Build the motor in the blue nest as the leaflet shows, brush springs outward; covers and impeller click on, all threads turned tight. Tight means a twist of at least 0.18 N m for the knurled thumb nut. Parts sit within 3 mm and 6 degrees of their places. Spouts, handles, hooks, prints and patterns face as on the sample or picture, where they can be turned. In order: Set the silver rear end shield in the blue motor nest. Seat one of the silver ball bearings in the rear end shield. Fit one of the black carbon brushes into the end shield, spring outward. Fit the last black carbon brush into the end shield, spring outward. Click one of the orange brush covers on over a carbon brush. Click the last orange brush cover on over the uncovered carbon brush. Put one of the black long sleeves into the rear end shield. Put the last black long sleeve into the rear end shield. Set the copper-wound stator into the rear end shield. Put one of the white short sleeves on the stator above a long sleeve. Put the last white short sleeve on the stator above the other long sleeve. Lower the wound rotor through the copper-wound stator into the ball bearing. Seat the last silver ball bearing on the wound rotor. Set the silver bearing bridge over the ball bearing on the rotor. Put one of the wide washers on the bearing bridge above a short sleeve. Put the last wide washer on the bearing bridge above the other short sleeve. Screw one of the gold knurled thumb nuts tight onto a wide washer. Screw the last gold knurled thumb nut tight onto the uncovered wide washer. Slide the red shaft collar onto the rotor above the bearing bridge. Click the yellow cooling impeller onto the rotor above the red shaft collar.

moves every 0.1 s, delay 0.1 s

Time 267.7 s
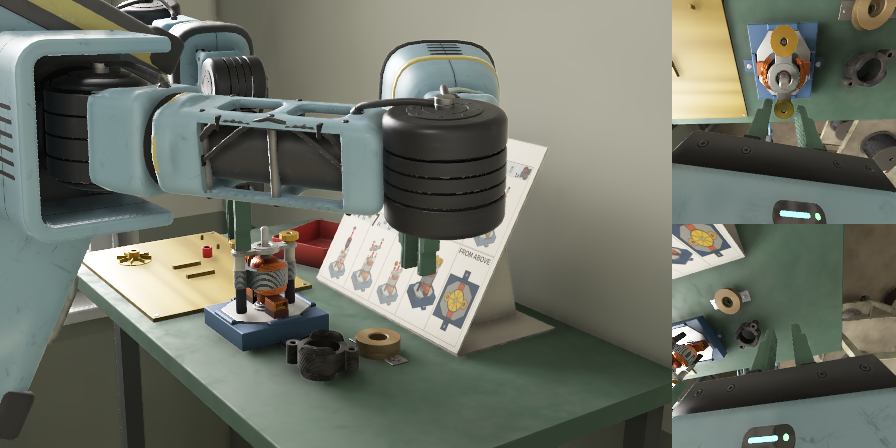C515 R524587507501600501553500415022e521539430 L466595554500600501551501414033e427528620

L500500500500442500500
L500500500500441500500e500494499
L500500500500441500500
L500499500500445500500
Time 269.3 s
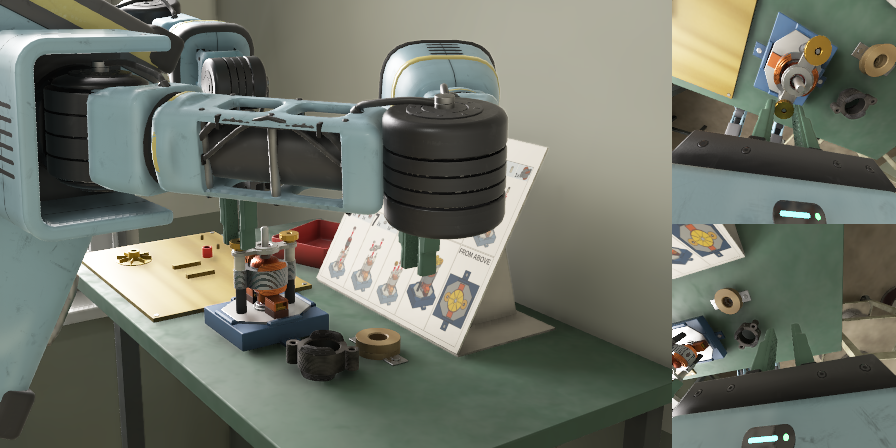C515 R524587507501600501553500415022e521539430 L466595554500600501554501416025e427528620

L500500500500555500500
L500500500500555500500
L500500500500555500500e500502500
L500500500500555500500
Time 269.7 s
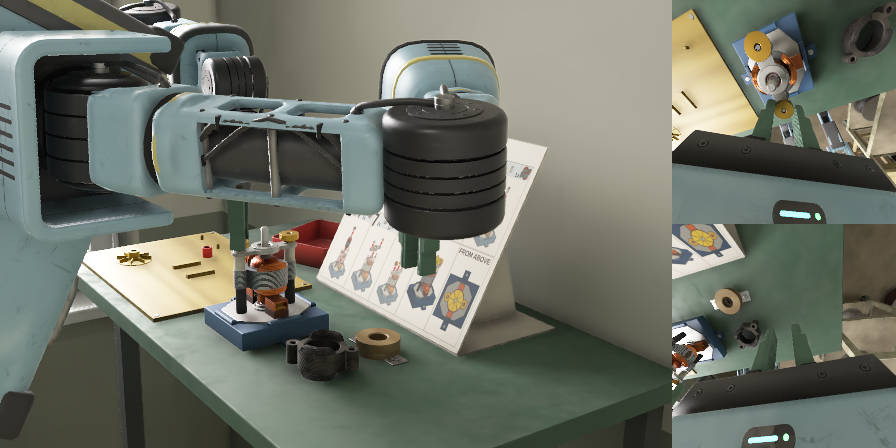C515 R524587507501600501553500415022e521539430 L466595554500600500477500403025e427530620

L500500500500555500500
L500500500500551500500
L500500500500532500500
L500500500500512500500e501496498
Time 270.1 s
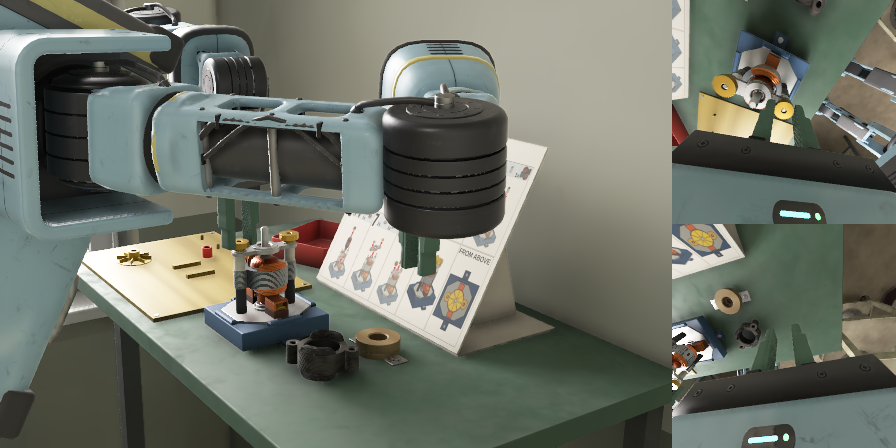C515 R524587507501600501553500415022e521539430 L466595554499600500421499439025e427532621

hold
hold
L500500500500512500500
L500500500500526500500
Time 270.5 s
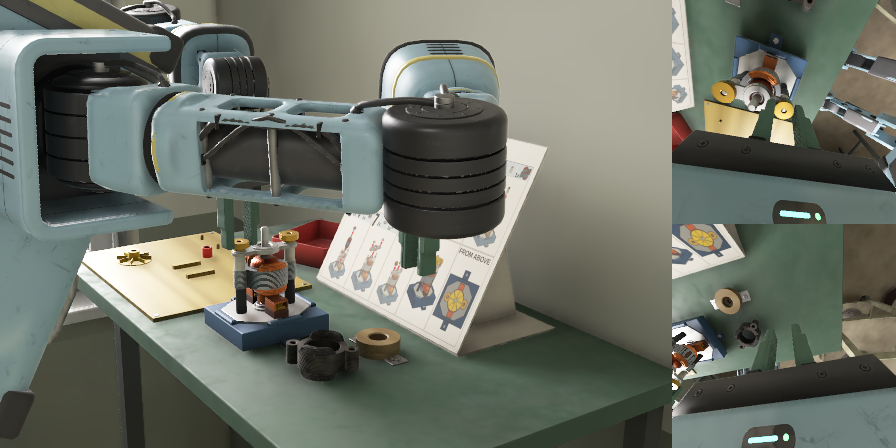C515 R524587507501600501553500415022e521539430 L466595554499600500416499445025e427531620

L500500500500540500500
L500500500500551500500
L500500500500557500500e501502499
L500500500500559500500
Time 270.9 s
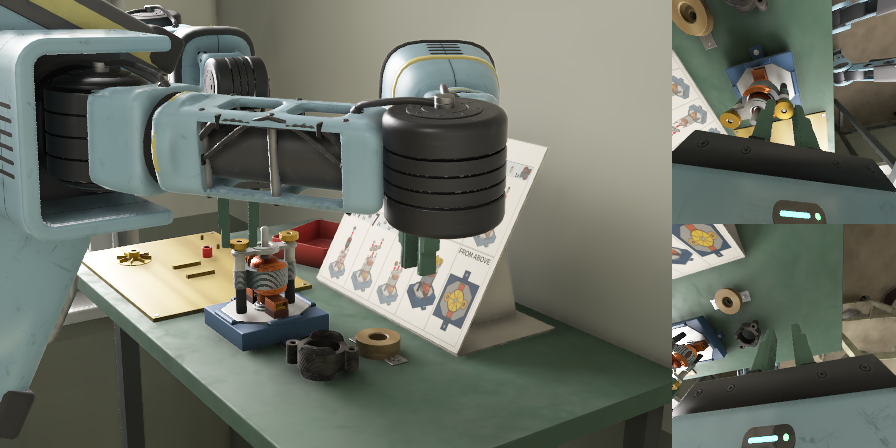C515 R524587507501600501553500415022e521539430 L466595554499600500400499501025e427532620

L500500500500559500500
L500500500500559500500e501501499
L500500500500560500500
L500500500500560500500
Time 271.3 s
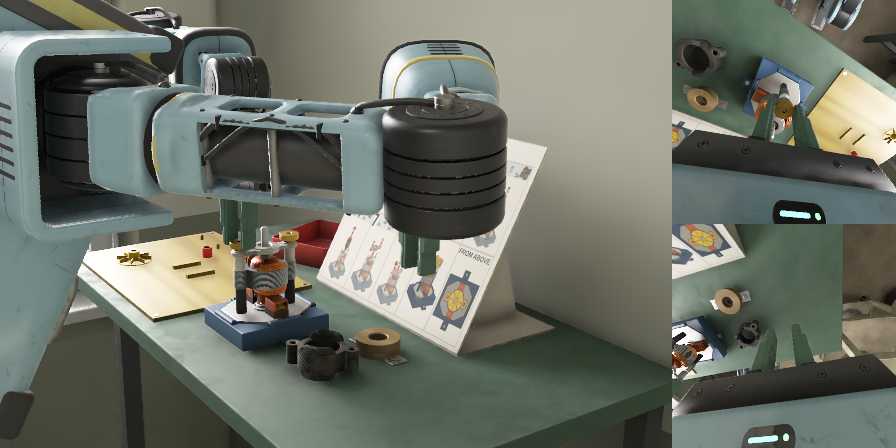C515 R524587507501600501553500415022e521539430 L466595554498600500442499582025e427533620

L499500500500560500500e500502500
L499500500500557500500
L499500500500538500500
L500500500500516500500
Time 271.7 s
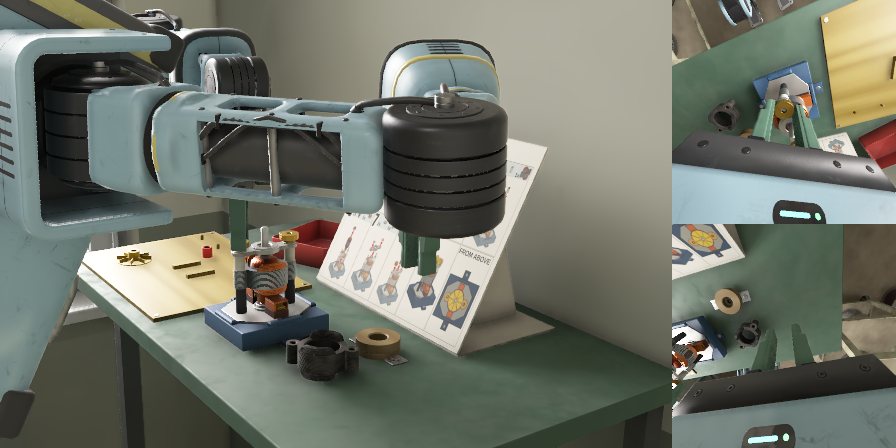C515 R524587507501600501552500415022e521539430 L466595554498600501510499599025e428534620

hold
hold
L500500500500502500510
L500500500500501500508
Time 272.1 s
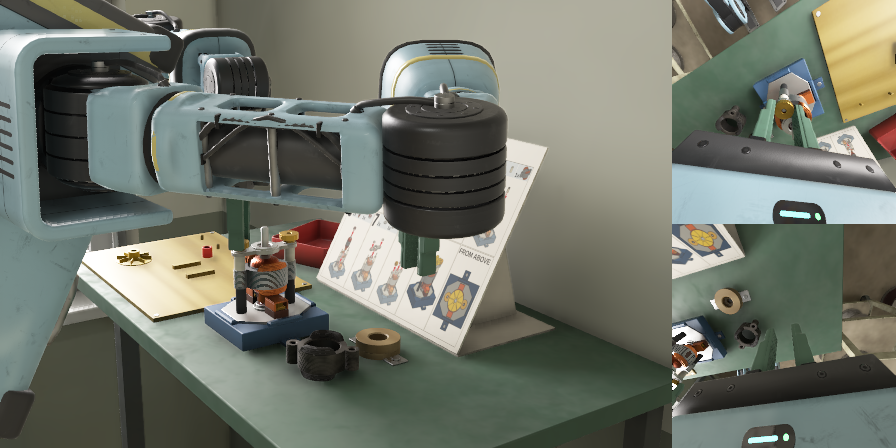C515 R524587507501600501552500415022e521539430 L466595554498600501513499599025e428534620

hold
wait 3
L500498501
L499486502
L498475506500498500500
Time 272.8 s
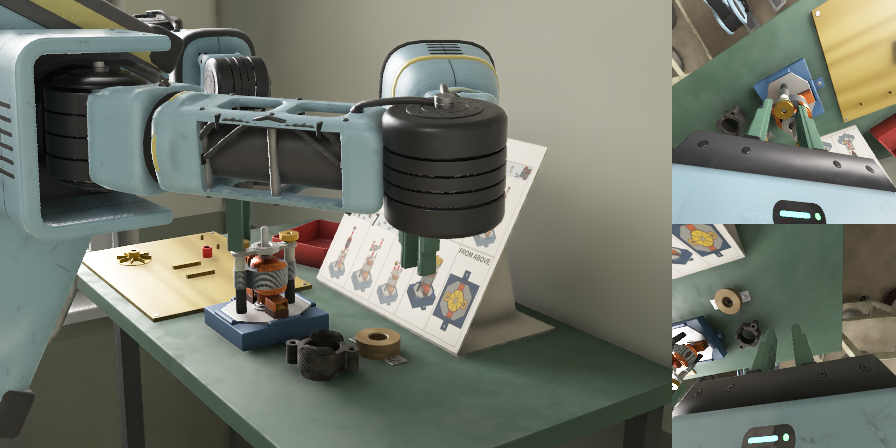C515 R524587507501600501553500415022e521539430 L466594554498600501514499599033e427533621

L495480518500492500500e486487513
L491492532500487500500e476492522
L488498545500482500500
L486499553500478500500
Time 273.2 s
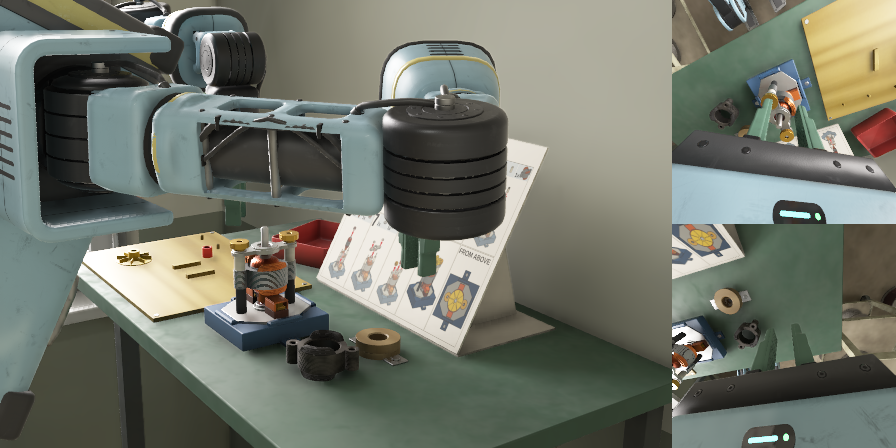C515 R524587507501600501552500415022e521539430 L464588561498600501503499600033e422530626

L484500556500476500500
L483500557500476500495e452500527
L484500557500477500500e453499522
L484502557501477500500e454500518
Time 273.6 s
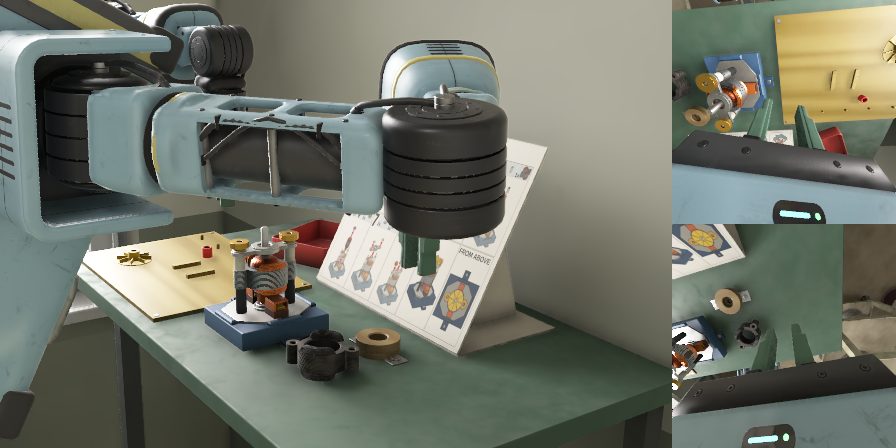C515 R524587507501600501553500415022e521539430 L456587588499600500465500594028e397530641

L484508557501476500500
L484518557500476500500
L484532557500477500500
L485542556500477500500
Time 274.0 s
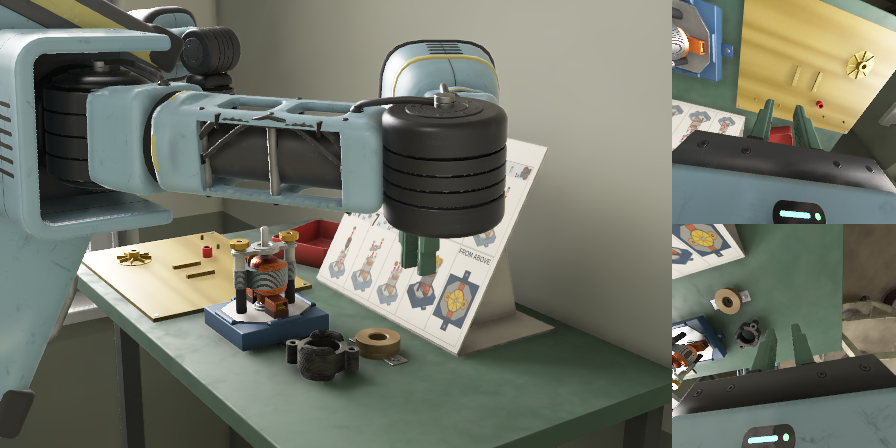C515 R524587507501600501553500415022e521539430 L450591609499600499439500579028e382533646

L486547549501480500500e475518503
L488545540501483500500
L493533525501489500500
L497521512
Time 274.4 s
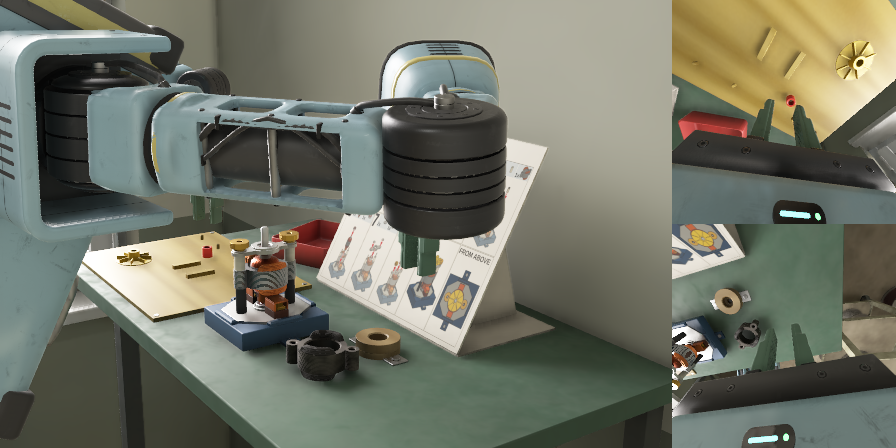C515 R524587507501600501552500415022e521539430 L444610630499600499418500557028e371541647

L500510504500499500500
L500503501
hold
hold
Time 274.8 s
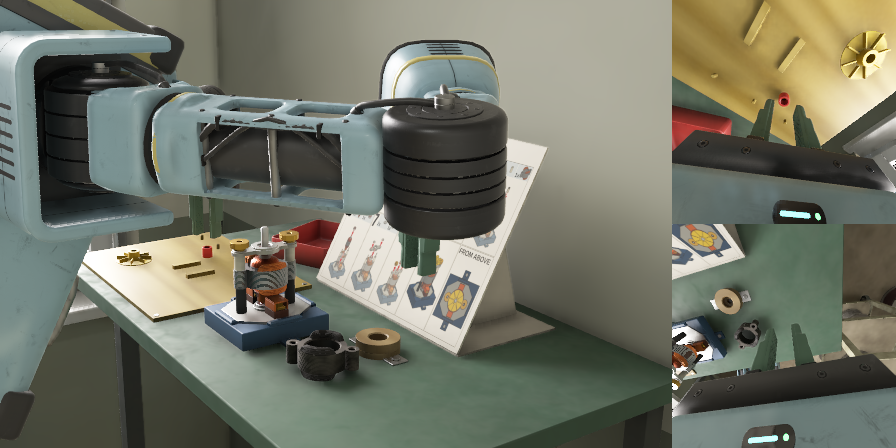C515 R524587507501600501552500415022e521539430 L444615633499600499415499553028e370544647

L500503500
L500507500
L500512500
L500515500
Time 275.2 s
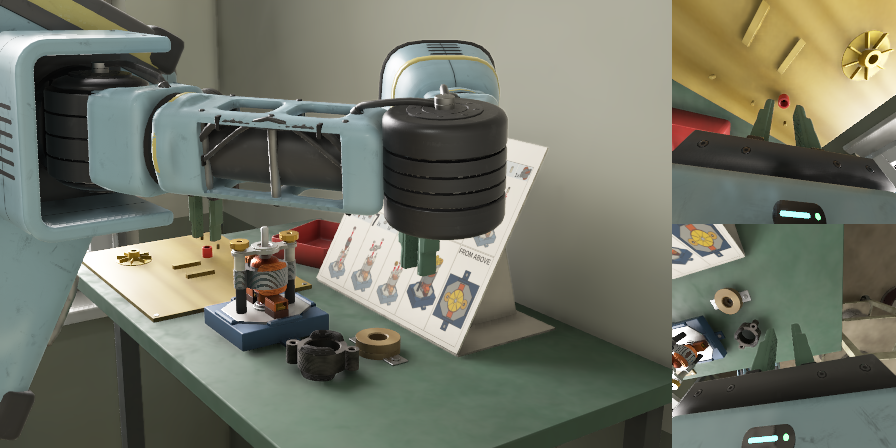C515 R524587507501600501553500415022e521539430 L444618633499600500415499553028e370545647

L500514499
L500510500
L500505500
hold
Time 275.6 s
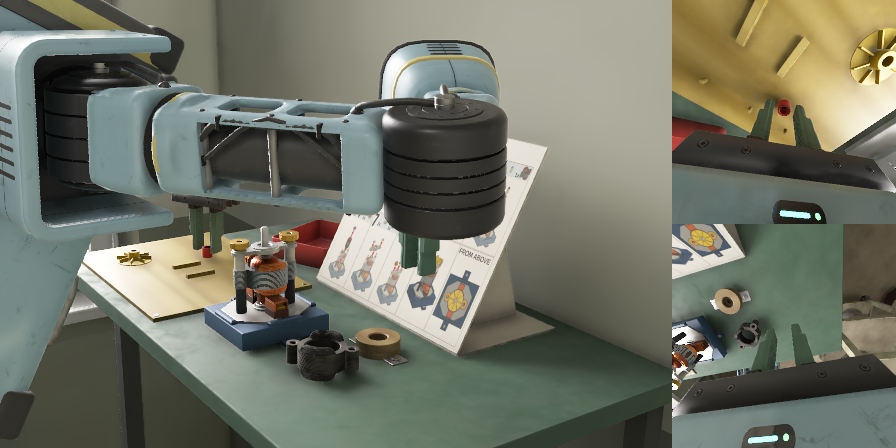C515 R524587507501600501553500415022e521539430 L444623633499600499415499553028e371547647

hold
L500500500500500500484
hold
hold
hold
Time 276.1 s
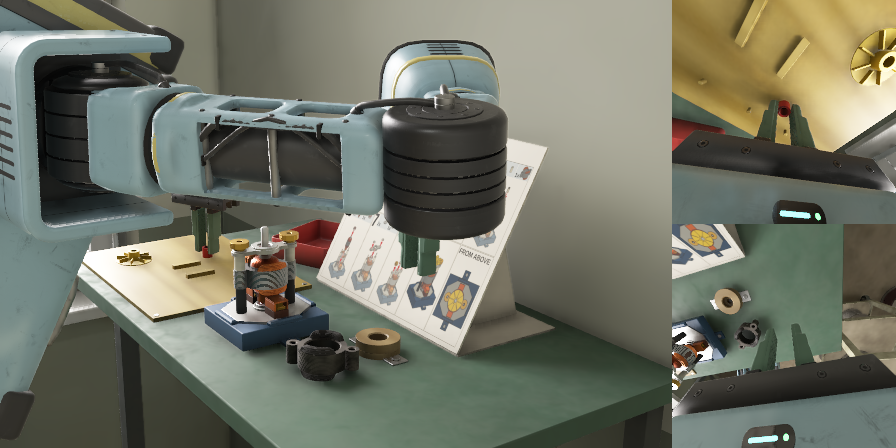C515 R524587507501600501553500415022e521539430 L444623633499600499415499553017e371547647

hold
L500500500500500500494
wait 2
L500493500
L500484499
L502469495e500485501
L505456488e503479501
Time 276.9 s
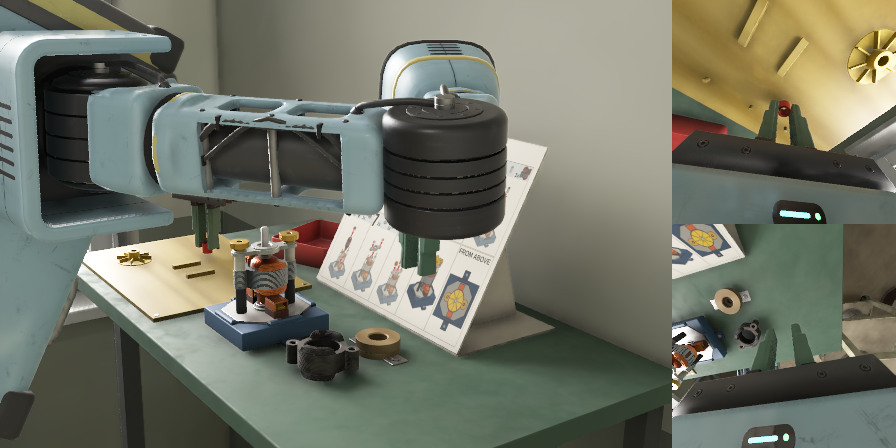C515 R524587507501600501553500415022e521539430 L444618633499600499415499553016e370544647

L511448474500499500500e511478500
L517447460e523478498
L521450450500499500500e534478495
L522457445e542479491
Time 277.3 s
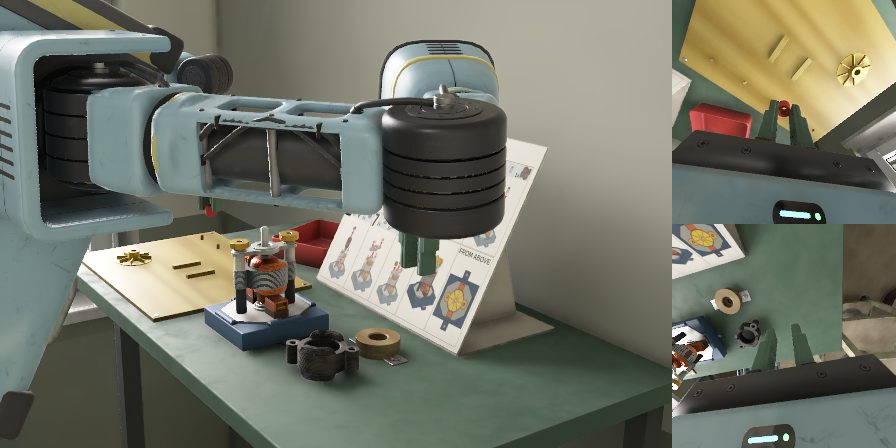C515 R524587507501600501552500415022e521539430 L448599623500600500415500553016e375537647

L523472444500499501500e546483488
L523486444
L523495445499499500500
L523499445
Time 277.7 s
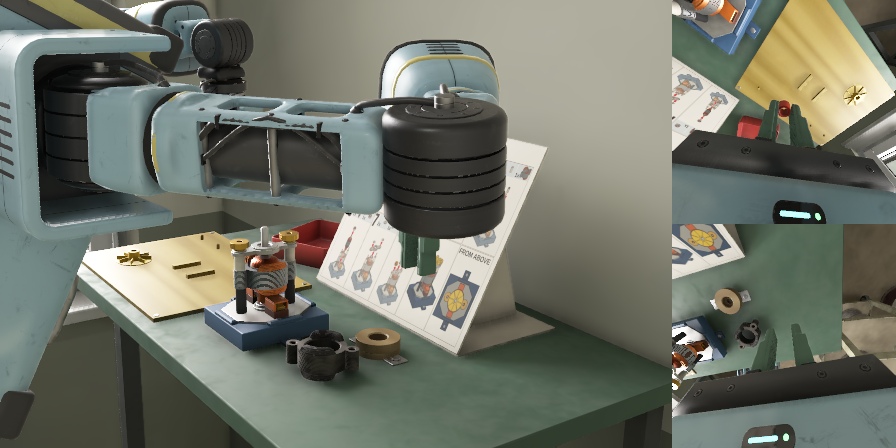C515 R524587507501600501553500415022e521539430 L459586596498600501414498551016e399529640

L523500444499499500500e547495474
L523500444500498500500
L522500447
L520501451
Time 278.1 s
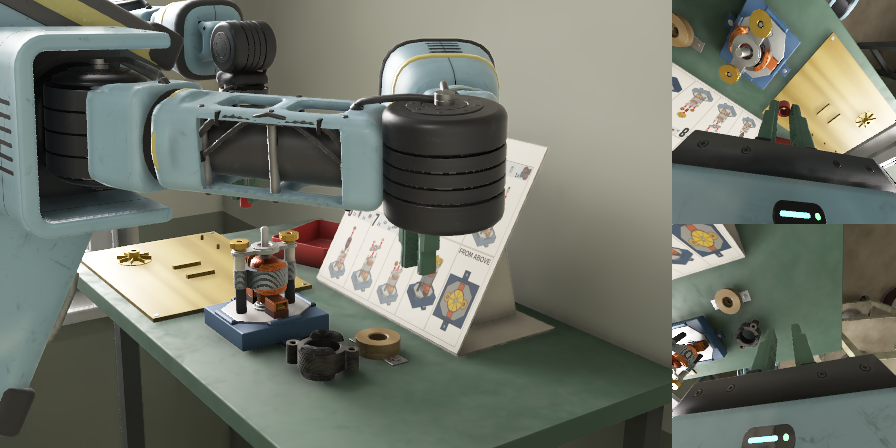C515 R524587507501600501553500415022e521538430 L469586573498600501413498549016e419528627

L515500464
L509500478
L504500490
hold
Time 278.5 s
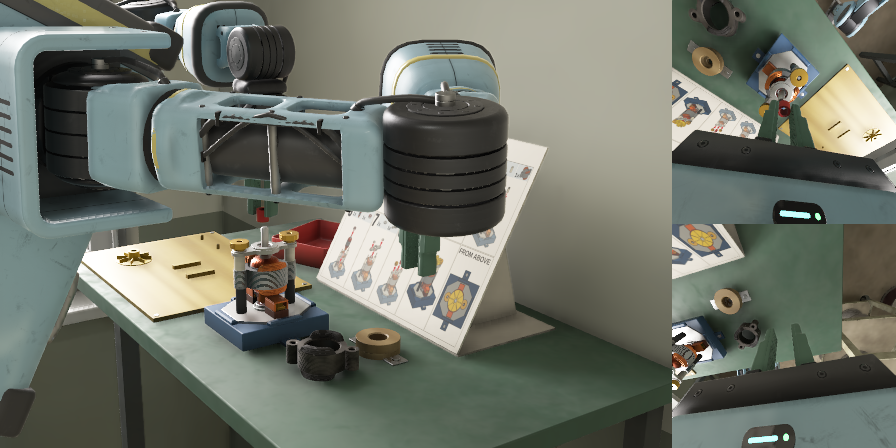C515 R524587507501600501553500415022e521538430 L474586559498600501413498549016e427528620

hold
L500500500500499500500
L500500500
L500500500500500500500
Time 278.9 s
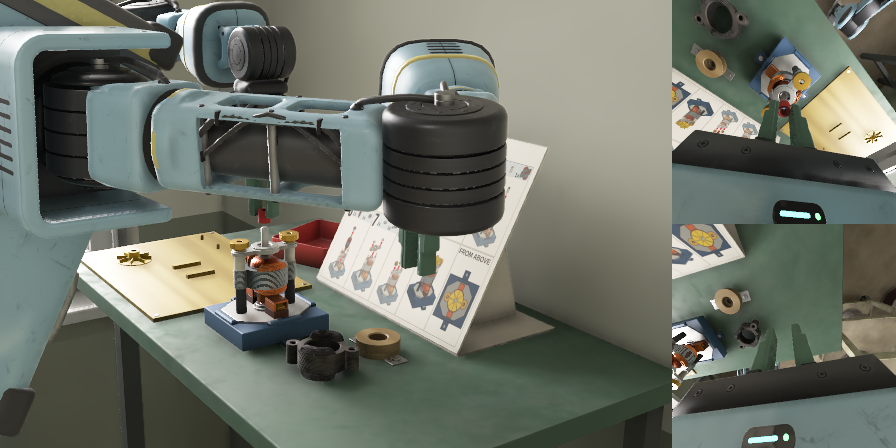C515 R524587507501600501553500415022e521538430 L474586559499600501413499548016e427528620

hold
L500503501
L500506501e500498500
L500507500e500499500
L499506500e499503502
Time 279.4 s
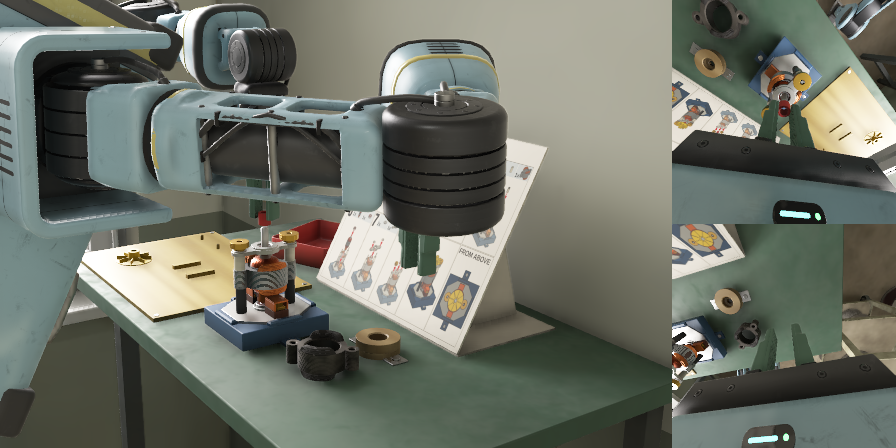C515 R524587507501600501552500415022e521539430 L474587559499600500413499549016e427528620

hold
hold
L501499500
hold
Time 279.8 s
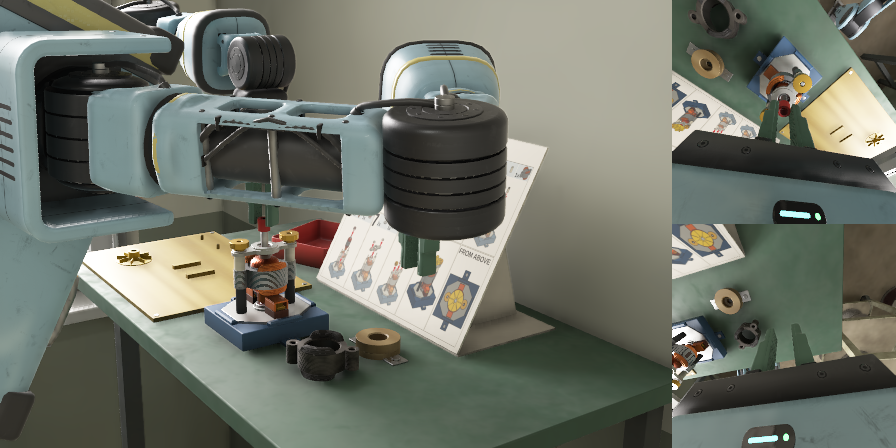C515 R524587507501600501553500415022e521539430 L474589559499600501413499549016e427529620

L500501500
L500507500
L500513500
L500516500
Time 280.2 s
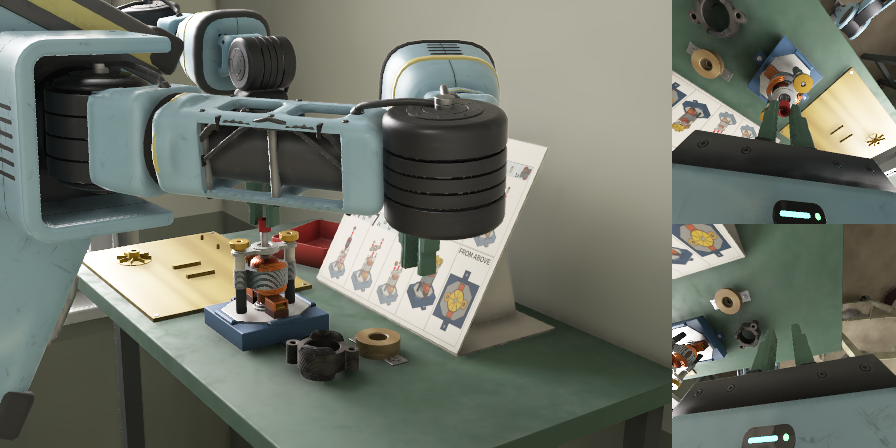C515 R524587507501600501552500415022e521539430 L474590559499600501413499549016e428530620

L500515500
L500509500
L500503500
hold
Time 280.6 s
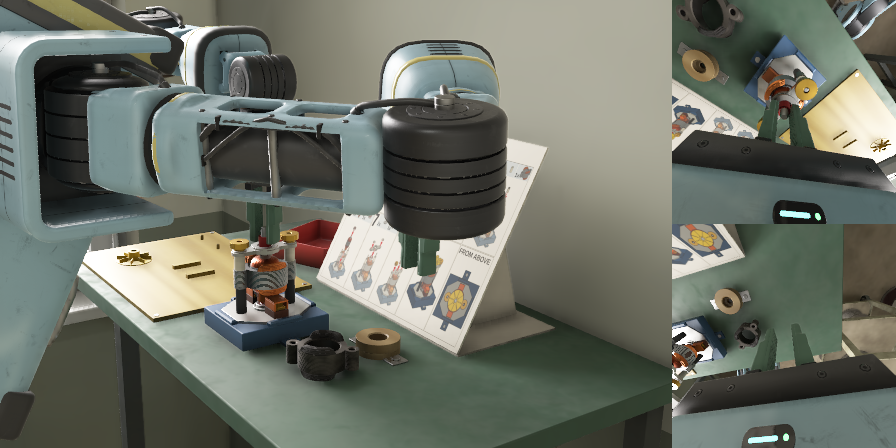C515 R524587507501600501553500415022e521539430 L474595559499600501413499549016e428533620

hold
L500502500500500500510
L500502500500500500507
hold
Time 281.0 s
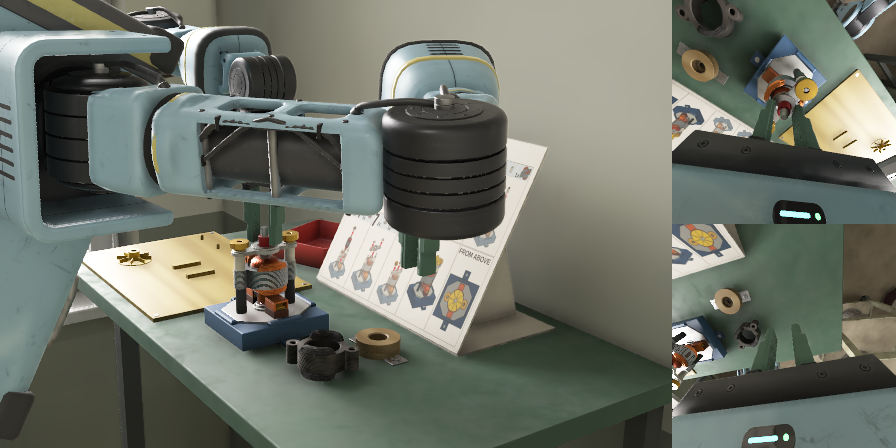C515 R524587507501600501553500415022e521539430 L474596559499600501413498549026e428533620

hold
hold
hold
L500494500
L500485500
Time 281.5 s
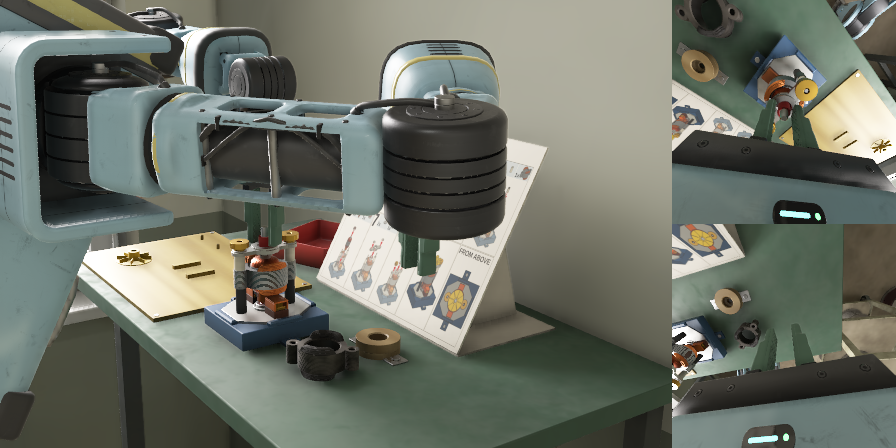C515 R524587507501600501553500415022e521539430 L474595559499600501413498549023e428533620

L497477503500499500500
L493473508500497500500e491483507
L485477516500495500500e482486516
L476488527500492500500e473493524
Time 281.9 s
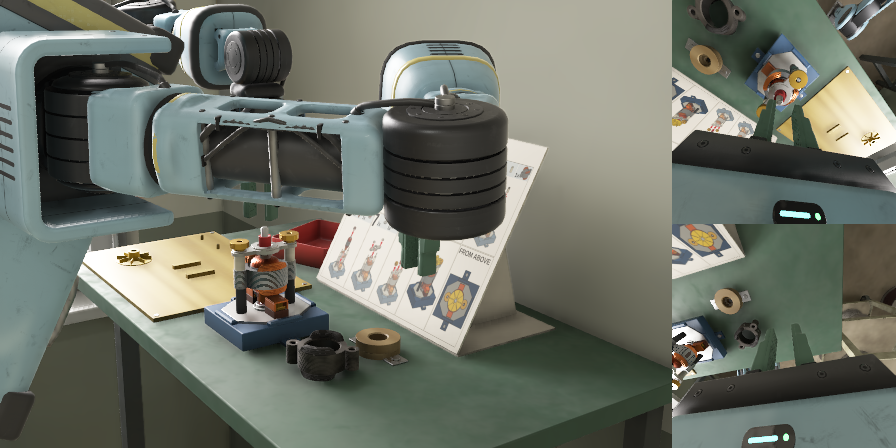C515 R524587507501600501553500415022e521539430 L471585562499600501411499545023e424527623

L469498535500489500500e463497531
L466501539500487500500e457499532
L465500540500486500500e453499530
L464500541500487501500
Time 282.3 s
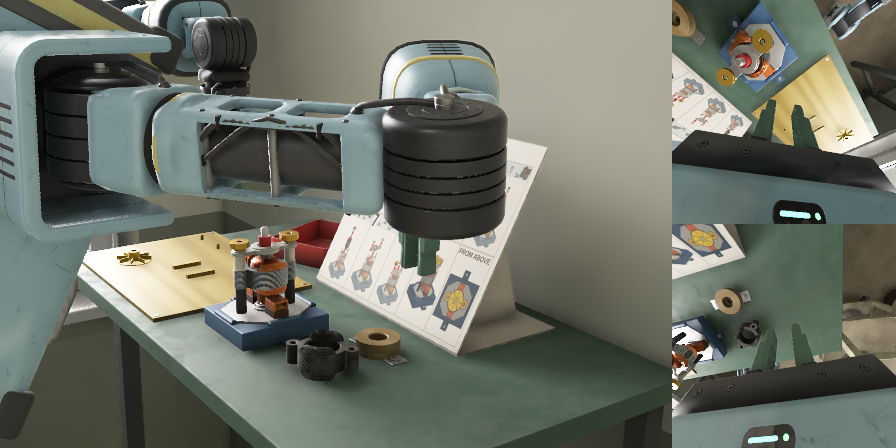C515 R524587507501600501553500415022e521539430 L457584578500600500404500528023e406526636

L464500541500487501500
L464500541500487500500
L464502541500487500507e442503516
L463504541500486501500
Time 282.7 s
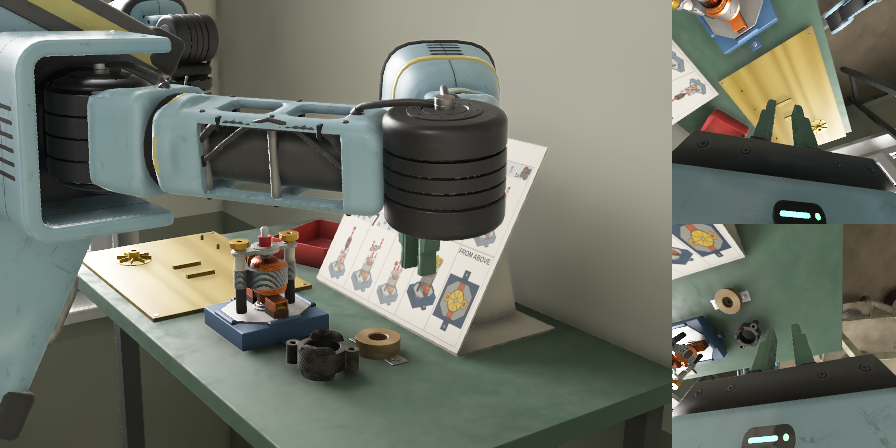C515 R524587507501600501553500415022e521539430 L441584596500600500400500509030e382528645

L464512541500486501500
L464524541500487501500
L464535542501487500500
L464543541501487500500
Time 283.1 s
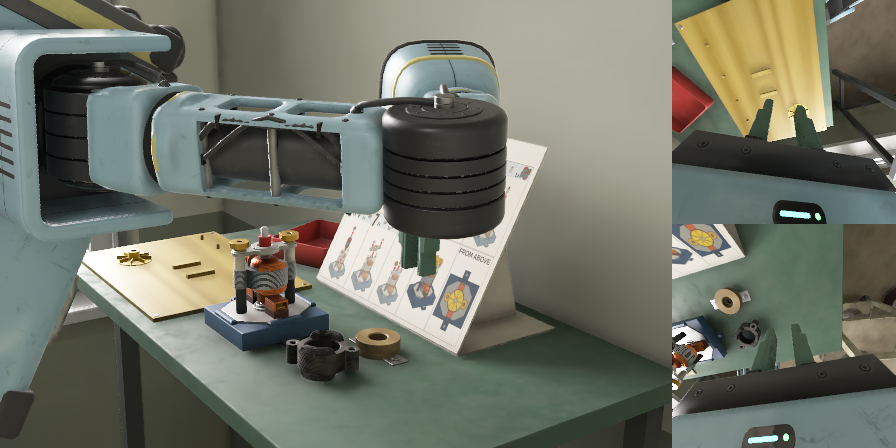C515 R524587507501600501553500415022e521539430 L426593613499600499401499489030e356535647

L467545537501488500500
L473543531500490500500
L481535522500493500500e479508493
L490524512e492503497
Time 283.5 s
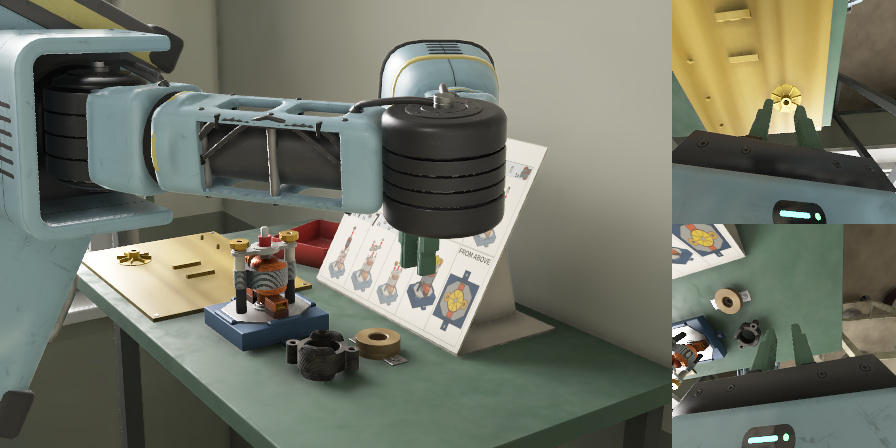C515 R524587507501600501553500415022e521539430 L414611626500600499403499474030e340541643

L497513504501499500500
hold
L500500500
hold
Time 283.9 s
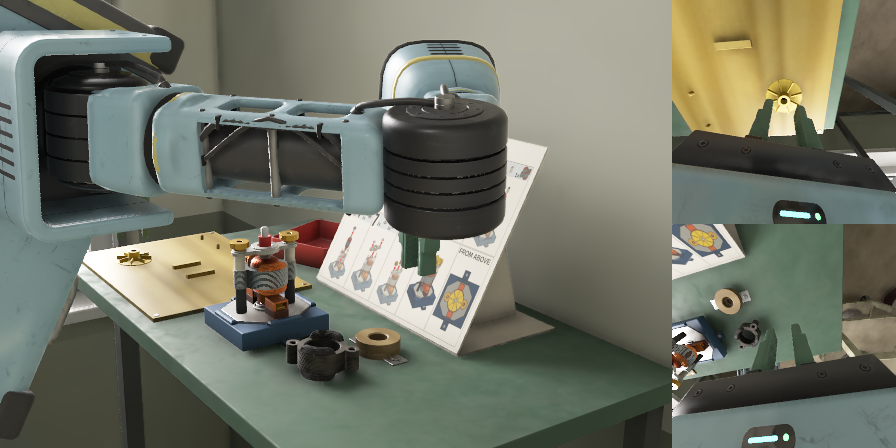C515 R524587507501600501553500415022e521539430 L413615627500600500404499473030e340542643

hold
L500503500
L500507500
L500513500
L500516500
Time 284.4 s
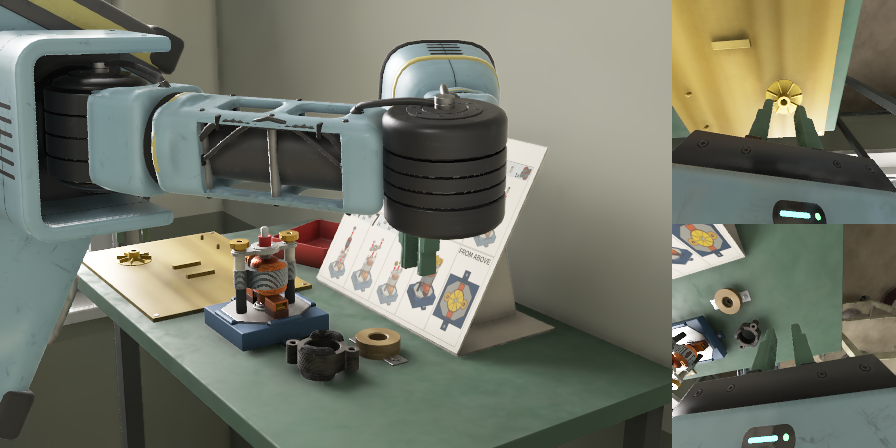C515 R524587507501600501553500415022e521539430 L413617627500600500404500473030e340542643

L500514500
L500509500
L500505500
hold
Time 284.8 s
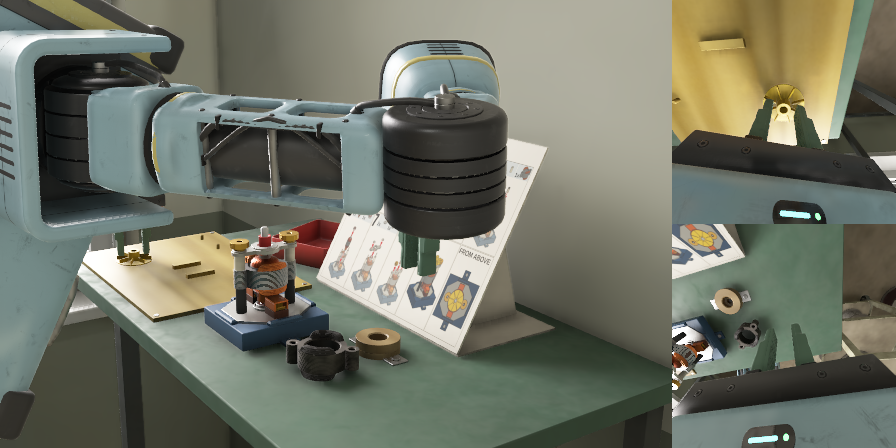C515 R524587507501600501553500415022e521539430 L413622627499600499404499473030e341544643

hold
L500500500500500500478
hold
hold
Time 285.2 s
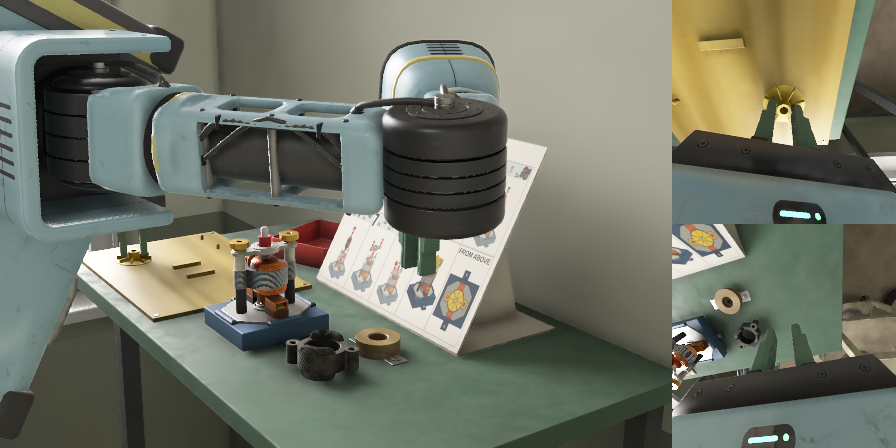C515 R524587507501600501553500415022e521539430 L413622627499600500404499473018e341544643

hold
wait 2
L500494500
L501486499
L502473498
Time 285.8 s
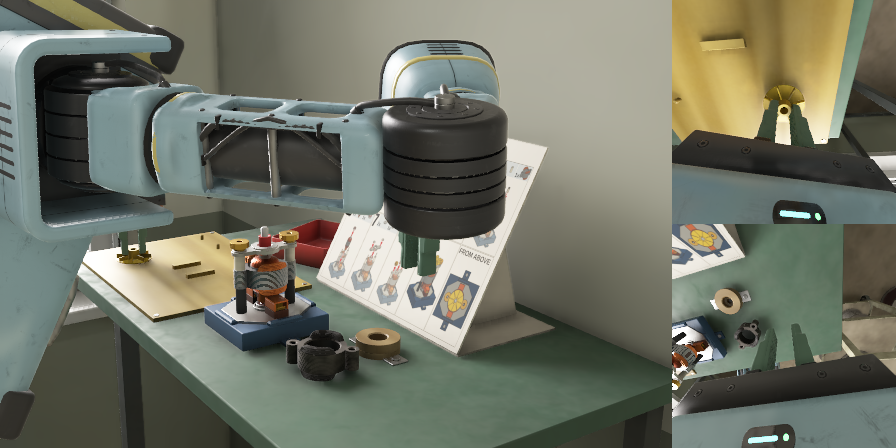C515 R524587507501600501553500415022e521539430 L413619627500600500404500473017e341543643

L504462494
L512454485500501500500
L522451475500503500500e525483508
L530451467500504501500e542479510
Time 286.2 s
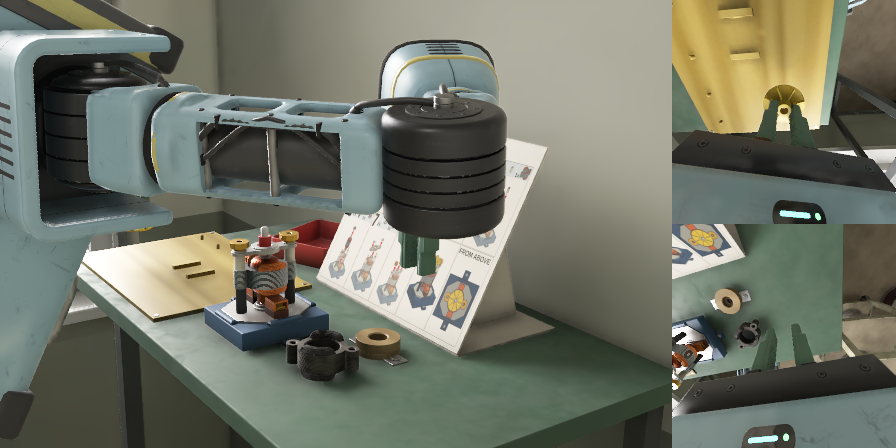C515 R524587507501600501552500415022e521539430 L418601621500600500403500475017e345538645

L534453462499504501500e552477508
L537460459499504500500
L537471458500504500500
L536483458500505500500
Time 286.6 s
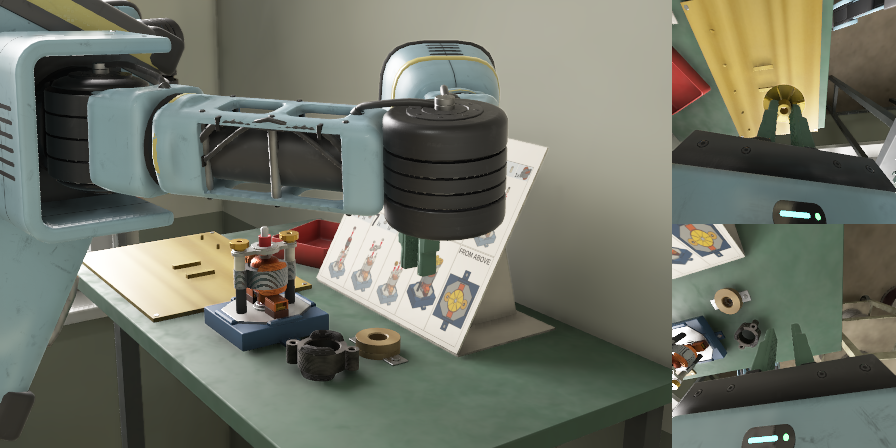C515 R524587507501600501552500415022e521539430 L433584605499600500402499481017e369529647

L536493459499505500500e559490492
L537499459499504500500e558491486
L537500459500504499500e557493482
L536500459500505499500e554496479
